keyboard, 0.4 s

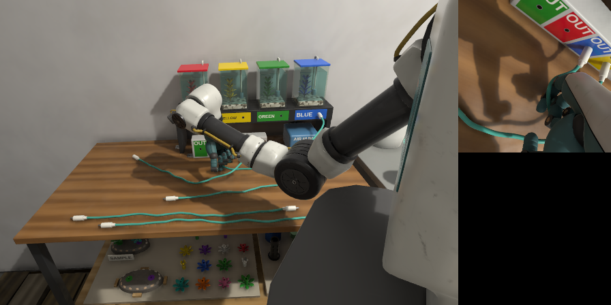R -46 443 690, 8 88 -47, 22 45 87, 16, tips 18 26 106, 16 71 108, 6 43 74, -10 40 66, -22 39 59. Base. Camera 466, -2 48 88, 100 4 0

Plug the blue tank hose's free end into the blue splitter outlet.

> a3 r7 s12 k6 q15 j3 x15 index 1 -2 -1 middle 1 0 0
